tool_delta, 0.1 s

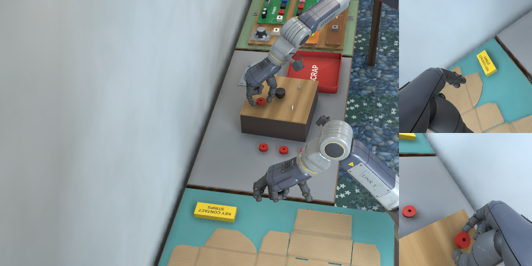R 68 1190 1426, 0 100 1, -97 0 -22, 20, tips 15 23 124, 15 72 125, 7 43 74, -10 40 66, -21 39 59. L 92 1125 983, 0 100 0, 99 0 -17, 96, tips 15 12 123, 23 -106 124, 6 -106 125, -10 -40 66, -21 -39 60. Base. Camera 1288, -7 67 74, 100 10 0

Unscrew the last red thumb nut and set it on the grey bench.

R500501500500500544501t500500500i500499500m500500499r500500500l500500500 L500500500t500500500i500500500m500500500r500500500l500500500 B500500500
